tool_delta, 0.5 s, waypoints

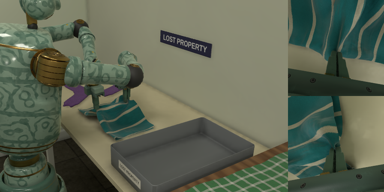R -81 619 1497, -4 100 4, 86 1 51, 3. L -219 618 1405, 4 99 9, 57 6 -82, 2. Base. Camera 704, 0 37 93, 100 -1 0

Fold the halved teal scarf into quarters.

R568499401499517497503 L510430404517495502501 B500500500
